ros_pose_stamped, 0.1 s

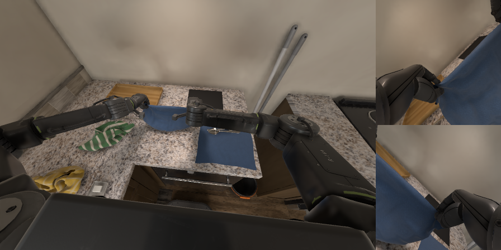R 553 34 1075, 32 3 -95, 94 8 32, 0, tips 11 42 100, 14 51 105, 2 47 104, -11 44 102, -23 45 92. L 552 261 1074, 32 -4 -95, -94 13 -32, 0, tips 14 -39 102, 17 -49 107, 2 -41 103, -10 -38 102, -23 -41 92. Base. Head 6 54. Camera 126 9 1541, 58 6 -81, 10 -100 0
right_pose: {position: {x: 0.5525, y: 0.0342, z: 1.0751}, orientation: {x: 0.668, y: 0.727, z: 0.119, w: 0.109}}
right_gripper: {position: 0.0000}
right_thumb: {thumb_x: 0.0114, thumb_y: 0.0422, thumb_z: 0.0997}
right_index: {index_x: 0.0140, index_y: 0.0506, index_z: 0.1049}
right_middle: {middle_x: 0.0025, middle_y: 0.0466, middle_z: 0.1042}
right_ring: {ring_x: -0.0106, ring_y: 0.0439, ring_z: 0.1021}
right_little: {little_x: -0.0234, little_y: 0.0453, little_z: 0.0921}
left_pose: {position: {x: 0.5517, y: 0.2614, z: 1.0745}, orientation: {x: -0.648, y: 0.745, z: -0.121, w: 0.106}}
left_gripper: {position: 0.0000}
left_thumb: {thumb_x: 0.0143, thumb_y: -0.0391, thumb_z: 0.1018}
left_index: {index_x: 0.0170, index_y: -0.0493, index_z: 0.1066}
left_middle: {middle_x: 0.0022, middle_y: -0.0412, middle_z: 0.1035}
left_ring: {ring_x: -0.0104, ring_y: -0.0383, ring_z: 0.1017}
left_little: {little_x: -0.0232, little_y: -0.0406, little_z: 0.0921}
base: {forward: 0.0000, left: 0.0000, turn_left: 0.000}
head: {pan: 0.100, tilt: 0.948}

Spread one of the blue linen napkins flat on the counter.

right_pose: {position: {x: 0.5579, y: 0.0352, z: 1.1136}, orientation: {x: 0.662, y: 0.723, z: 0.147, w: 0.135}}
right_thumb: {thumb_x: 0.0167, thumb_y: 0.0630, thumb_z: 0.0866}
right_index: {index_x: 0.0170, index_y: 0.0311, index_z: 0.0966}
right_middle: {middle_x: 0.0041, middle_y: 0.0399, middle_z: 0.1008}
right_ring: {ring_x: -0.0106, ring_y: 0.0438, ring_z: 0.1021}
right_little: {little_x: -0.0233, little_y: 0.0452, little_z: 0.0921}
left_pose: {position: {x: 0.5569, y: 0.2649, z: 1.1129}, orientation: {x: -0.646, y: 0.737, z: -0.150, w: 0.132}}
left_thumb: {thumb_x: 0.0173, thumb_y: -0.0660, thumb_z: 0.0848}
left_index: {index_x: 0.0164, index_y: -0.0248, index_z: 0.0953}
left_middle: {middle_x: 0.0041, middle_y: -0.0354, middle_z: 0.1005}
left_little: {little_x: -0.0232, little_y: -0.0405, little_z: 0.0921}
base: {forward: 0.0001, left: 0.0000, turn_left: 0.000}
